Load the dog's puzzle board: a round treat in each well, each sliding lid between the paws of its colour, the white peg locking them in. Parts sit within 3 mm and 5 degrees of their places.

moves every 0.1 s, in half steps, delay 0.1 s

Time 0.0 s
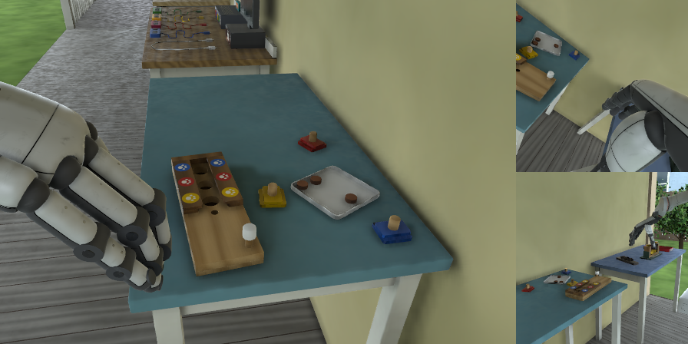C533 R457562314500600500598500519136t521485675i530648677m506649678r482650673l460647646e325476313

hold
Ri499500500m500498500
Ri497500500m500473498r500485502l500497502
Ri494500500m501437479r501441491l502469509
Ri493500499m502425446r502417458l509424494
Rm503449441r503434425l510416453
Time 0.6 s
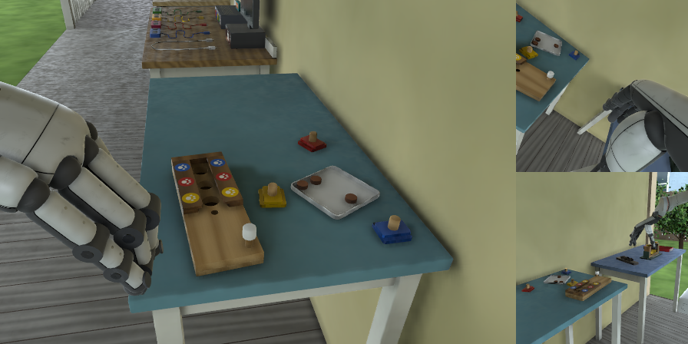C533 R457562314500600500598500519125t521485675i526649677m506613672r482622674l461636651e325476313

Rm502481460r501474440l505453435
Rm501496486r501495474l502489452
R500500500m500499491r501500497l500500485
Rr501500497l501500497
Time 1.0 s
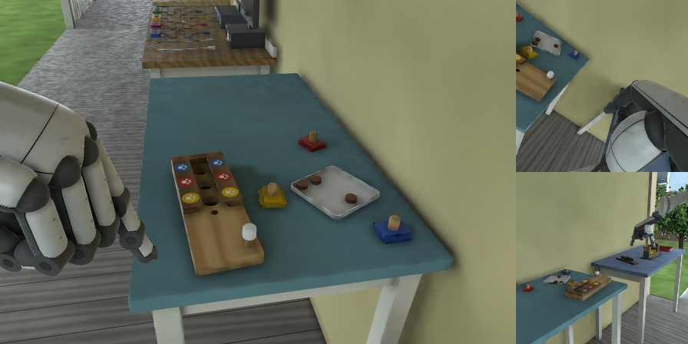C533 R457562314500600500598500519097t521484675i522643678m509562612r485557599l469555591e325476313

Rr500501495l501500497 B501502500
Rl500501496 B505509500
Rr500500497l500500498 B511518500
Rl500501499 B516527499
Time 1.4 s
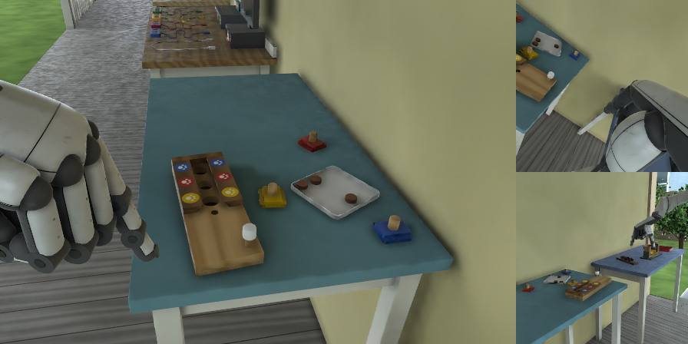C533 R457562315500600500598500519097t521484675i522643678m509562606r486557595l470555586e326476315

B520535499
B524541499
B528547499
B531552499
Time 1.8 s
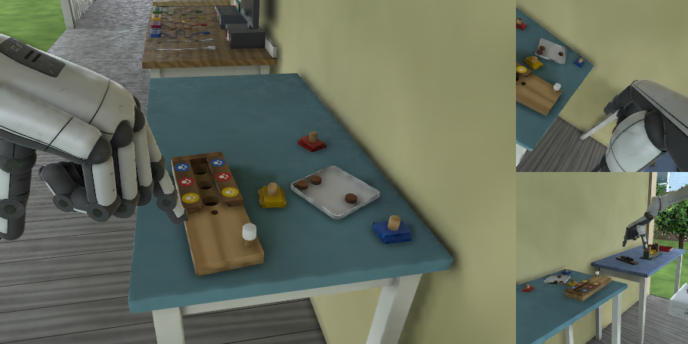C533 R463562331500600500598500519097t521484675i522643678m509562606r486557594l469556585e331476331

B533555499
B534557499
B534558499
B533557499
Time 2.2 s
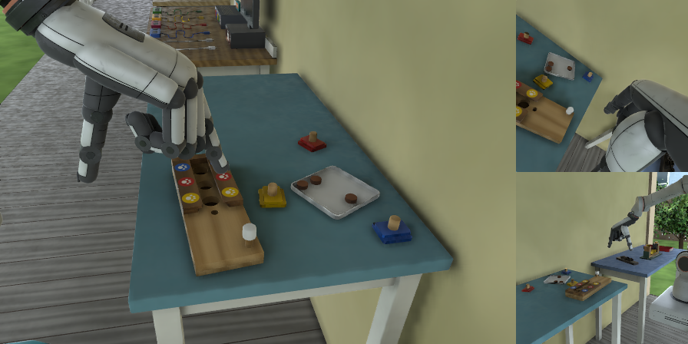C533 R472562357500600500598500519097t521484675i522643678m509562606r486557594l469556585e341476357

B532556499
B531552499
B528547499
B525542499
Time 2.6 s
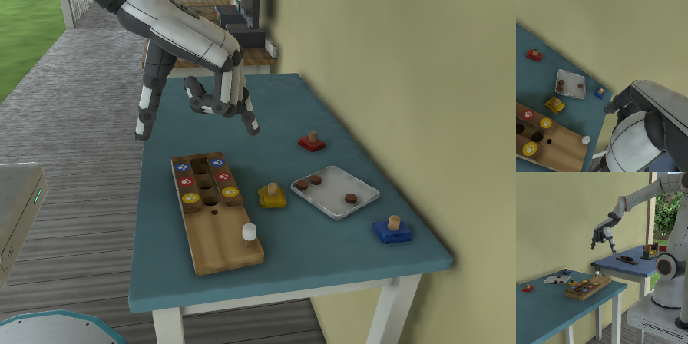C533 R482562383499600500598501519097t521484675i522643678m509562606r486557594l469556585e350476383

B520535500
B515527500
B511518499
B506509499
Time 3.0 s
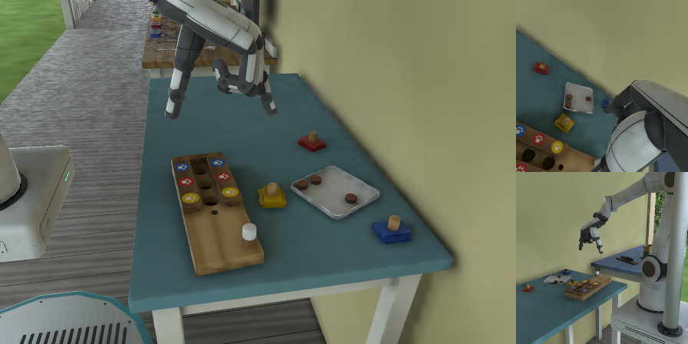C533 R488562401499600500598501519097t521484675i522643678m509562606r486557594l469556585e357476401

hold
hold
hold
hold
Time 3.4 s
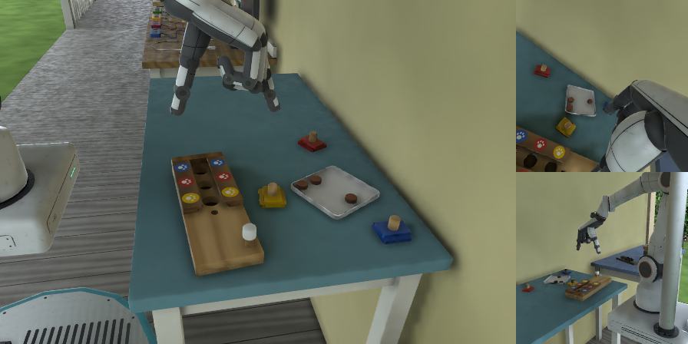C533 R489562402499600500598501518097t521484675i522643678m509562606r486557594l469556585e358476403

hold
R500504500
R500514500e500516500
R499530499e500534500
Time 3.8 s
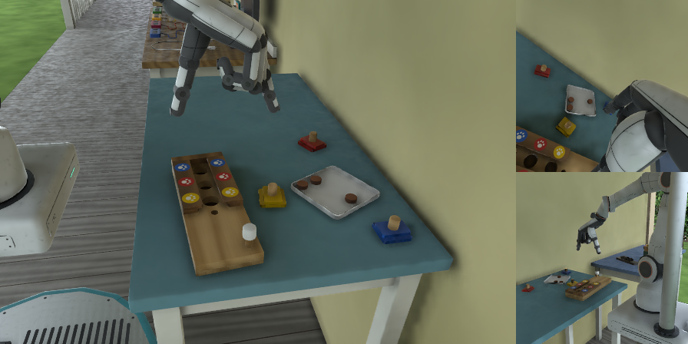C533 R489562403499600500598500518097t521484675i522643678m509562606r486557594l469556585e358475403

R499544499e500542500
R500552500e503540500
R500546500e501540499
R500540500e500540500
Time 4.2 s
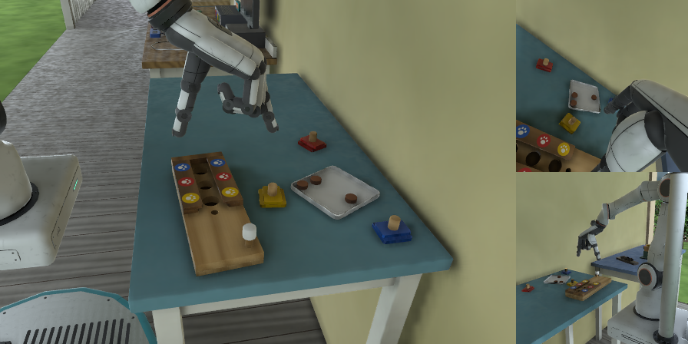C533 R489573403499600500598501518097t521484675i522643678m509562606r486557594l469556585e358483403

R499536499e499540501
R499538499e500540500
R499536499e500542500
R500526500e497540500
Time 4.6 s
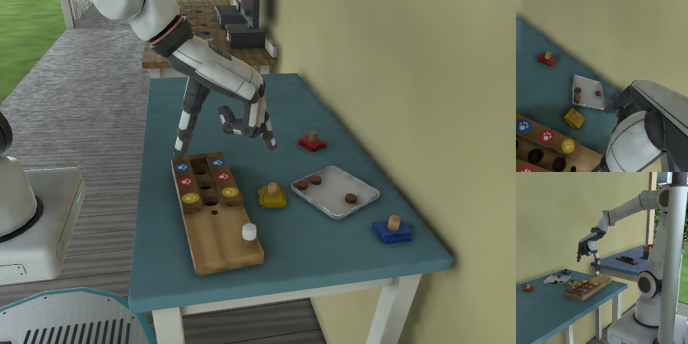C533 R489581402499600500598501518097t521484675i522643678m509562606r486557594l469556585e358492403

Re497522500
hold
hold
hold
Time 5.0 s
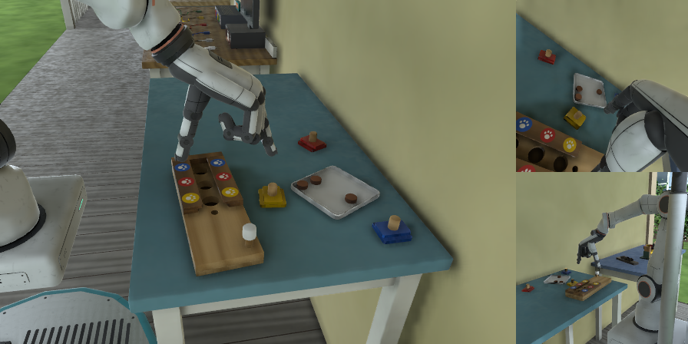C533 R489583403500600500598500518097t521484675i522643678m509562606r486557594l469556585e357498403

hold
R513500502t500503501i500499500
R530502505500498500500t500508501i500493500
R554506510t500511501i500492499
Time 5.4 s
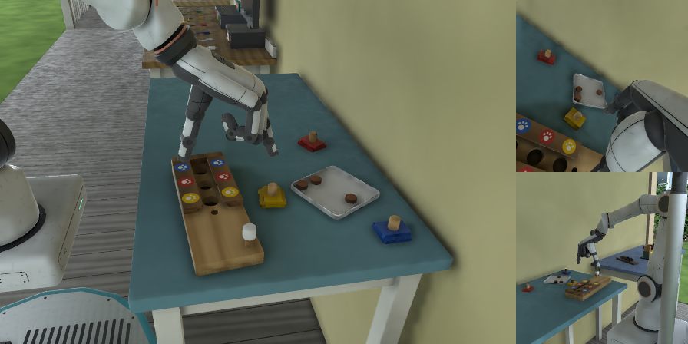C533 R491583403500600500598500519093t522486676i522640679m509562606r486557594l469556585e359497403

R573508516500496500500t500512500i500492499
R587514519t500512500i500491499
R592520518500496497500t500512500i500488500
R590526519500494497500t500513500i500487500
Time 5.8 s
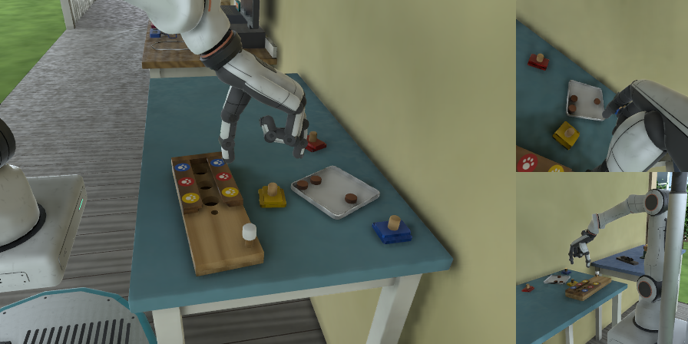C533 R507586406498600500598502521070t522503677i522627678m509562606r486557594l469556585e375496401

R591532520t500512500i500487500
R590536519502496496500t500511500i500488500
R587536519502496496500t500510500i500488500
R586540518500496497500t500510500i500488500
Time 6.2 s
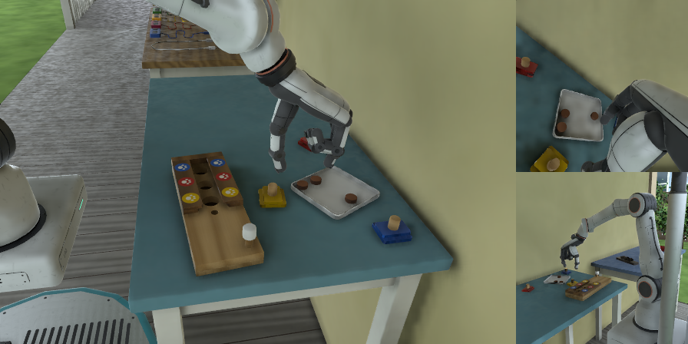C533 R527593411498600500597502525047t522518677i522610678m509562606r486557594l469556585e396498400

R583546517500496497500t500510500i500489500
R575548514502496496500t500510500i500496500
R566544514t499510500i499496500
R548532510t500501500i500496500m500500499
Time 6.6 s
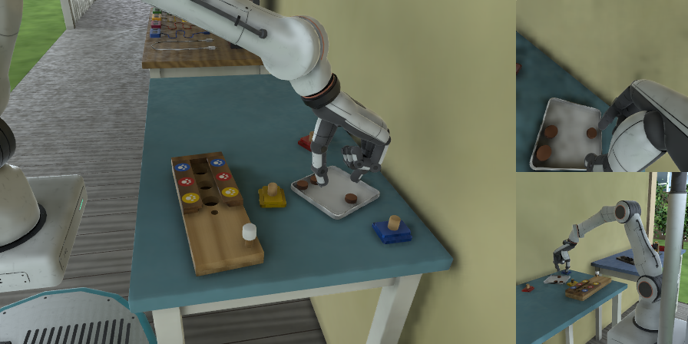C533 R545604415497600500596503528029t522531677i522600678m509562606r486557594l469556585e416506400

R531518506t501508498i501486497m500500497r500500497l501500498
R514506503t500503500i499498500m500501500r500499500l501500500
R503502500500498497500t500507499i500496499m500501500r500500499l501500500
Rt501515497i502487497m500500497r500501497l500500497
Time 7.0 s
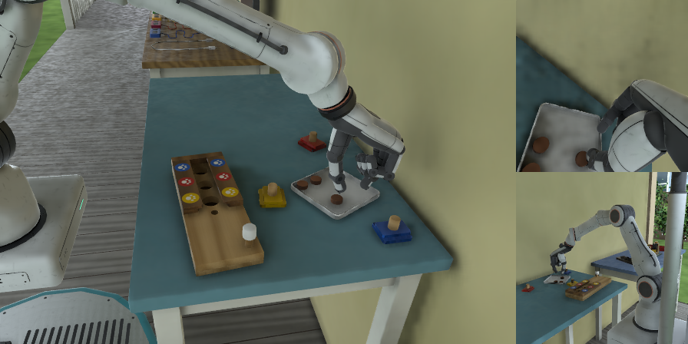C533 R551608416498600500596501528019t522537676i522593677m509562604r486557593l470556584e424510401

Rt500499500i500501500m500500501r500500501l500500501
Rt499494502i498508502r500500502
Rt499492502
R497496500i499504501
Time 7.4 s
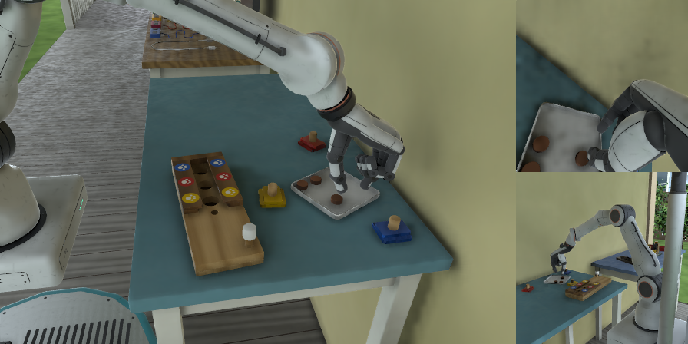C533 R551608416499600500596501529018t521538676i522593678m509562605r486557593l470556585e423510401

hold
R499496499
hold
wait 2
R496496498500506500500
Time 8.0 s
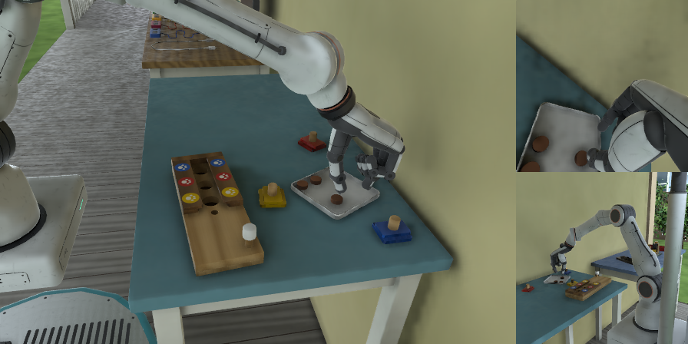C533 R551608416499600500596501529019t521538676i522595678m509562605r486557594l470556585e423510401

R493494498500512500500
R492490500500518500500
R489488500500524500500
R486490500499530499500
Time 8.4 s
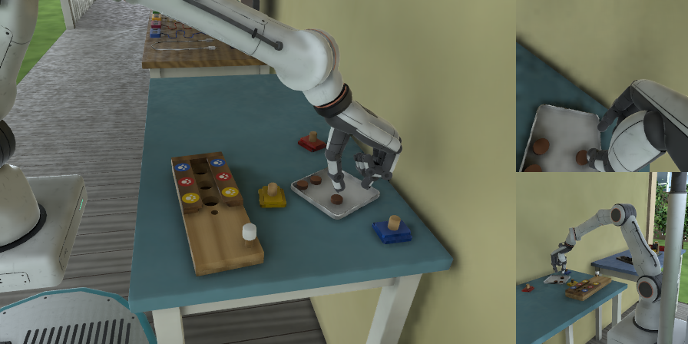C533 R550607416499600500598501521019t521538676i522595678m509562605r486557594l470556585e421509401

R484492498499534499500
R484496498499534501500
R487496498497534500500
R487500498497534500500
